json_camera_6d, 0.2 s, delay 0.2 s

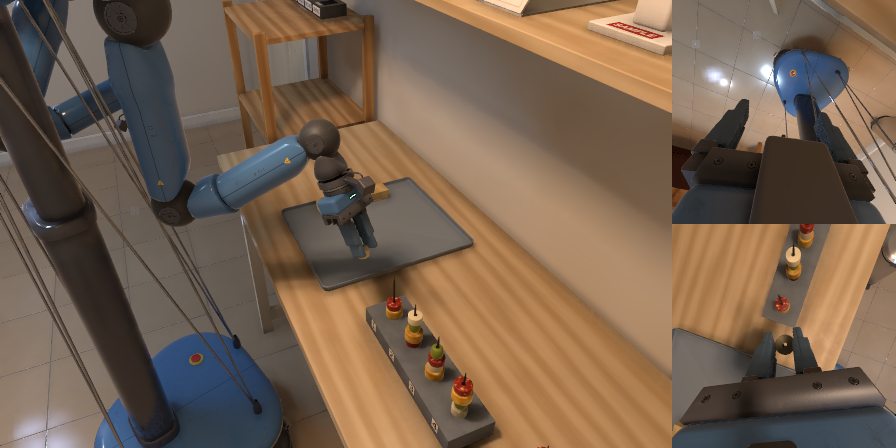R 54 43 989, 37 87 31, -64 49 -60, 26. L -479 -184 1419, 4 80 60, 60 46 -65, 94. Base. Camera 816, -4 -80 -60
{"right": {"position": [0.054, 0.043, 0.989], "rotation": [0.672, -0.023, -0.740, -0.639, 0.487, -0.595], "gripper": 0.026}, "left": {"position": [-0.479, -0.184, 1.419], "rotation": [0.797, -0.387, 0.463, 0.602, 0.459, -0.653], "gripper": 0.094}, "base": [0.000, 0.000, 0.000]}

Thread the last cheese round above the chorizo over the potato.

{"right": {"position": [0.100, 0.067, 0.959], "rotation": [0.672, -0.024, -0.740, -0.639, 0.487, -0.595], "gripper": 0.024}, "left": {"position": [-0.479, -0.184, 1.419], "rotation": [0.797, -0.387, 0.463, 0.602, 0.460, -0.653], "gripper": 0.094}, "base": [0.000, 0.000, 0.000]}
